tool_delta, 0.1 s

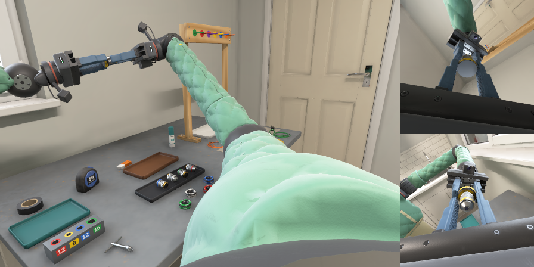R -266 8 782, -82 17 -54, -51 18 84, 33. L -294 13 762, 82 -18 54, -39 52 76, 34. Camera 408, -1 31 95, 100 3 0

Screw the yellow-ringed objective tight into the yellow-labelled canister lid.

R500500501500500451500 L500500500500500448466
